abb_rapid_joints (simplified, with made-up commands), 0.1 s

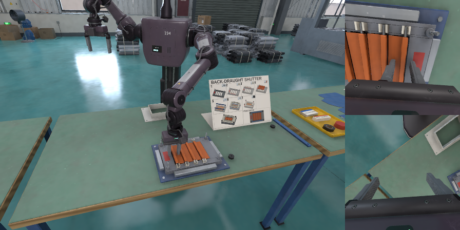R joints 6 136 22 126 -77 51 140, 344 -295 1212, 0 0 -100, 0 100 0, 110. L joints 83 16 -112 42 -68 12 -31, 625 211 845, 1 0 -100, 50 -87 1, 33. Torso joints 772. Base. Camera 1224 345 1449, -82 -20 -54, -26 97 3
T_ROB_R: MoveAbsJ [5.6,135.8,22.3,126.4,-76.9,51.5,140.0], v10, fine, tool0;
T_ROB_R: g_MoveTo 110.0;
T_ROB_L: MoveAbsJ [82.7,16.5,-111.7,42.2,-67.8,12.4,-30.6], v10, fine, tool0;
T_ROB_L: g_MoveTo 32.8;
Set_torso [771.7];
Set_base [0.0,0.0,0.0];

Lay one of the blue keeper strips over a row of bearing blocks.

T_ROB_L: MoveAbsJ [83.4,16.8,-111.5,43.0,-68.4,12.2,-30.4], v40, fine, tool0;
Set_base [-0.2,0.0,0.0];
